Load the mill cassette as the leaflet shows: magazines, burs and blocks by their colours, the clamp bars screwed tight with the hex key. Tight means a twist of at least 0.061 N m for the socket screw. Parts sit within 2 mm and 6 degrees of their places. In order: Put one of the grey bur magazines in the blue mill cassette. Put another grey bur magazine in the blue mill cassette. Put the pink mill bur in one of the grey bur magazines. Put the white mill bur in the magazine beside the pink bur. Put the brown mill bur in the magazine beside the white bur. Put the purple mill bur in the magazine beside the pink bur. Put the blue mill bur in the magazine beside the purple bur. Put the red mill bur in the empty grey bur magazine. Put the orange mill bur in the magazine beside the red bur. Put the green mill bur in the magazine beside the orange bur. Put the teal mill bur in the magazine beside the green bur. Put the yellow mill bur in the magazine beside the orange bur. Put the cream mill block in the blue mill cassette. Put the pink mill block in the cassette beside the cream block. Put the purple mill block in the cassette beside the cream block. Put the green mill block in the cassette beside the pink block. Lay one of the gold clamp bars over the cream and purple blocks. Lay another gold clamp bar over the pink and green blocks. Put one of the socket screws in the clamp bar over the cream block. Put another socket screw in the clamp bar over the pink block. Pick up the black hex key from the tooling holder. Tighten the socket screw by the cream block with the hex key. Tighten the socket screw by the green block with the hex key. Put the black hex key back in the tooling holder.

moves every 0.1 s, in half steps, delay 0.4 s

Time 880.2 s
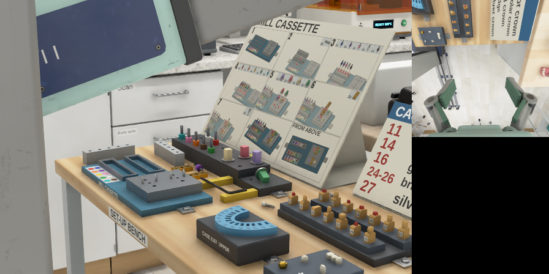C514 R590535451500600500587500550096e568485441

hold
R476500521500510500500
R442500555498526502500
R409500585498540502500
R394500598498546502500
R391500601498548502500
R391502603498548502500
R391502603498548502500
R391504603498548502500
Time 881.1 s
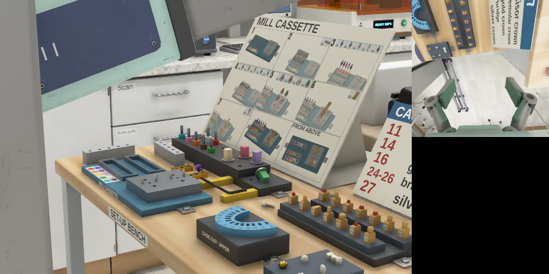C514 R578535463499600499594501533096e557485451

R389504601498548504500
R389506603498548504500
R391506603498548502500
R391508603496548502500
R391510601496548502500
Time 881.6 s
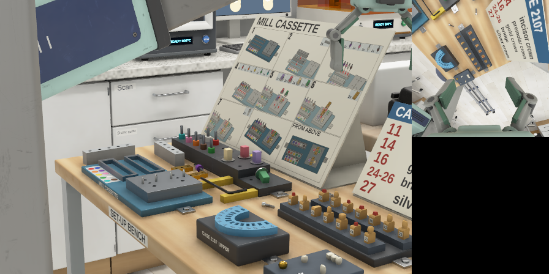C514 R554536484498600498600502497096e537486470

R391512601496546502500
R391512601496546502500
R393514603496548502500
R393516603498548502500
R393518601498548502500
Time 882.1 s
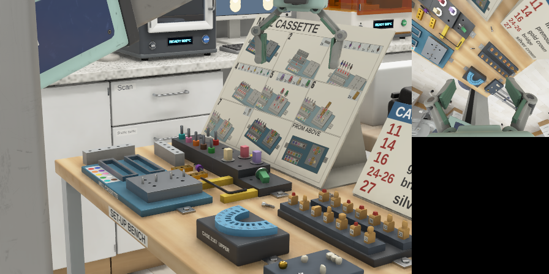C514 R530538506495600496593503463096e517488489

R391520601496548502500
R391524601496546500500
R393526601496546500500
R393528601496546500500
R414522578496538502500
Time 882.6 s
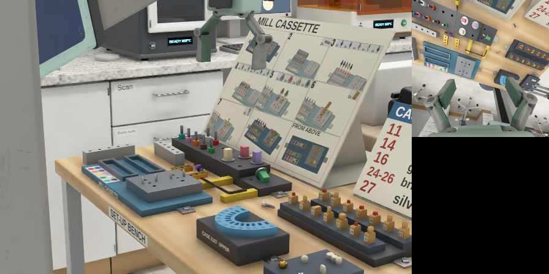C514 R506541527493600496574502433096e498491509

R449514548
R482506518500510502500
hold
R500500500
hold
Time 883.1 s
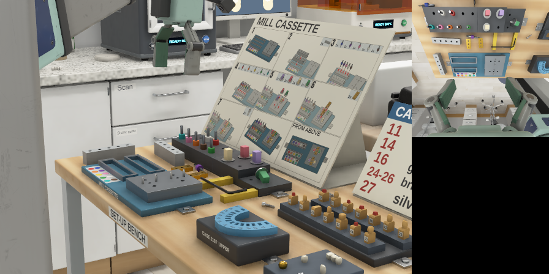C514 R486546546491599494551499414096e482495526

R500498498
R500490500
R500482502500492500460
R499484512504468500460
R499496524506440499460
R497516545510420497460
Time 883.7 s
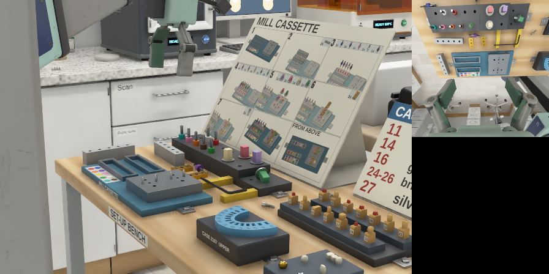C514 R486546546491599495550500413096e482495526

R495534561510412497469
R493552577508410497500
R493566585508412497500
R494578587506416497500
R491586585508418497500
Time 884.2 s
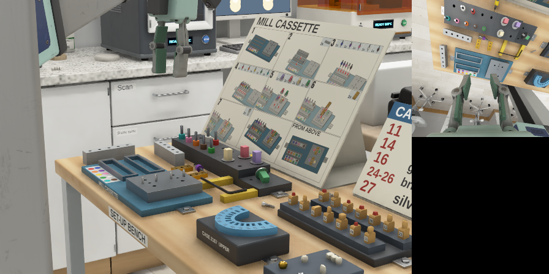C514 R485546553494600496581503441027e480495532

R492592575506420497500
R495598565506420497500
R496606551506420495500
R496606535504424496500
R498576518504448496500
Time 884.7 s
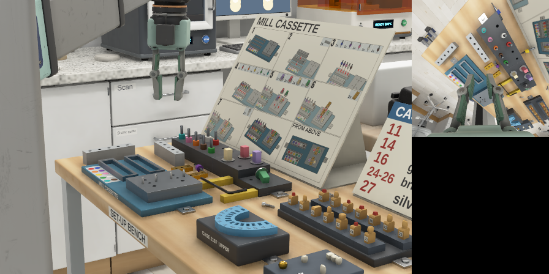C514 R483563571497600498600503500026e477509548

R499542508502474498500
R500514502
hold
hold
hold
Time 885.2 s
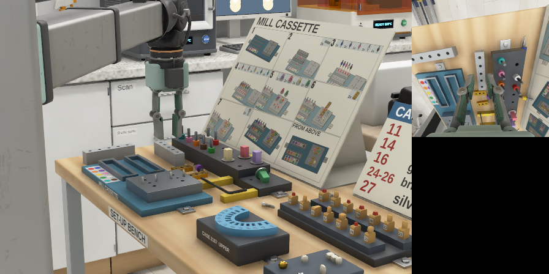C514 R483581578500600500589500545026e475525554

R502508500
R502518500
R502532500
R502538500
R500530500
hold
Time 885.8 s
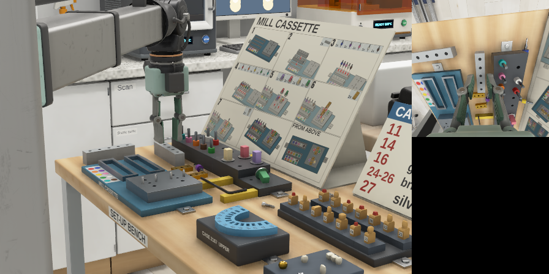C514 R483583578500600500589500545026e476527554

hold
hold
hold
R500500500500500500487
hold
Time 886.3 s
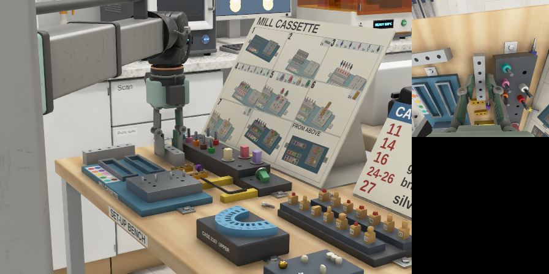C514 R483588578500600500589500545026e476531554

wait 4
R500496500
R500490500
R494476487500498500500
R482462462500496500500
R469456437
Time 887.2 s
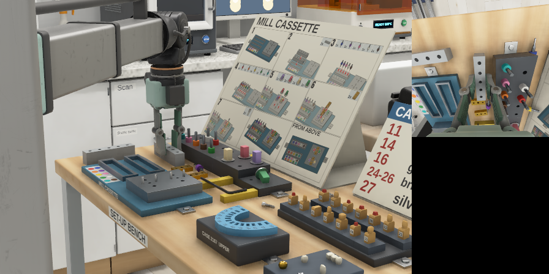C514 R483588578500600500589500545020e476531554

R461462420500496500500
R458478412500496500500
R456494408500494500500
R464506426
R477510454498496500500
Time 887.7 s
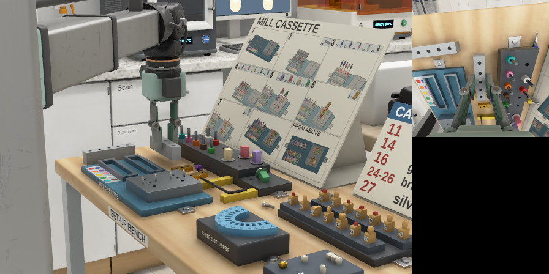C514 R480582571500600500588500547020e472525545

hold
hold
hold
hold
R500504500
